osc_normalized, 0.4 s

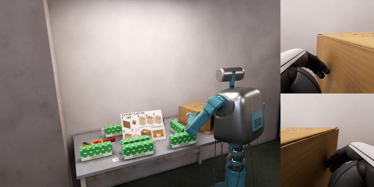R 478 -407 882, 36 65 -67, 93 -23 28, 70, tips 12 5 124, 20 89 125, 4 89 125. L 529 -69 879, 14 -72 -68, -96 7 -27, 71, tips 9 -3 124, 20 -89 125, 4 -90 125. Base. Camera -745 1531 1607, 80 -57 -21, -59 -81 -5

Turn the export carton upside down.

[-0.083, 0.001, 0.382, 0.044, 0.310, 0.016, -0.48, 0.014, -0.004, -0.003, 0.000, 0.000, 0.000, 0.000, 0.000, 0.000, -0.106, 0.005, 0.387, 0.047, 0.317, 0.020, -0.35, -0.038, -0.018, 0.002, 0.000, 0.026, 0.002, 0.000, 0.008, 0.000, 0.000, 0.000, 0.000]
